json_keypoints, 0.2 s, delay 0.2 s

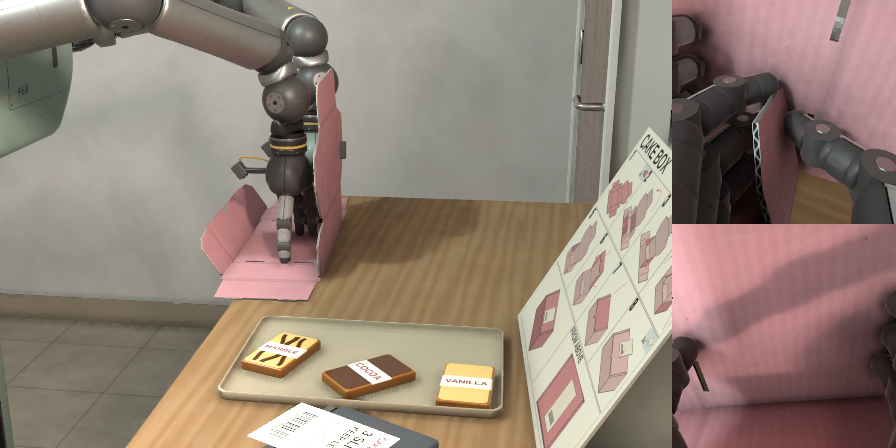R 574 -43 18, 1 0 -100, -4 100 0, 118, tips 0 -66 146, 23 68 146, 0 70 147, -23 67 146. L 584 97 19, 1 -21 -98, -17 96 -21, 0, tips 0 7 141, 23 -13 146, 0 -7 147, -23 -1 145. Base. Camera 914 -1470 508, -18 94 -30, 98 18 -2
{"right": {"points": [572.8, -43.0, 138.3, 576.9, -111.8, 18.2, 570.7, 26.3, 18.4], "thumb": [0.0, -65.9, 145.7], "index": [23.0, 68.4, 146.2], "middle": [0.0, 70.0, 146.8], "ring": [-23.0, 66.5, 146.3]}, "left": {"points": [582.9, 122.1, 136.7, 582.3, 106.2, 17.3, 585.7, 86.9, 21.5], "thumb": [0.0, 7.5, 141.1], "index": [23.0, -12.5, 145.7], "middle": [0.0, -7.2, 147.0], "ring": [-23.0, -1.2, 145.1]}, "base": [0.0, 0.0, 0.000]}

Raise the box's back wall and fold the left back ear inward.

{"right": {"points": [573.9, -40.5, 125.4, 575.8, -106.7, 7.9, 573.1, 16.4, 3.1], "thumb": [0.0, -56.0, 147.7], "index": [23.0, 61.7, 148.3], "middle": [0.0, 64.1, 148.8], "ring": [-23.0, 59.7, 148.2]}, "left": {"points": [601.6, 104.6, 126.5, 584.1, 103.0, 7.4, 587.8, 83.4, 8.8], "thumb": [0.0, -0.3, 138.8], "index": [23.0, -6.9, 143.5], "middle": [0.0, 1.8, 142.9], "ring": [-23.0, 3.5, 143.2]}, "base": [0.0, -0.1, 0.000]}
